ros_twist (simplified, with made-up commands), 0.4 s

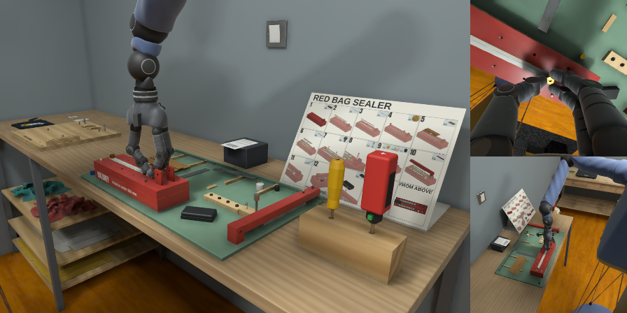R 575 -59 95, -1 0 -100, 58 -82 -1, 2, tips 0 -14 177, 15 11 178, -15 11 178. Camera 261 -917 406, 54 79 -30, 82 -57 0

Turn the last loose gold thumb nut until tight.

twist: {linear: {x: 0.006, y: 0.002, z: 0.000}, angular: {x: -0.02, y: -0.01, z: -1.85}}
gripper: {position: 0.000}
thumb: {thumb_x: 0.000, thumb_y: 0.003, thumb_z: -0.001}
index: {index_x: 0.000, index_y: 0.000, index_z: 0.000}
middle: {middle_x: 0.000, middle_y: -0.003, middle_z: -0.001}
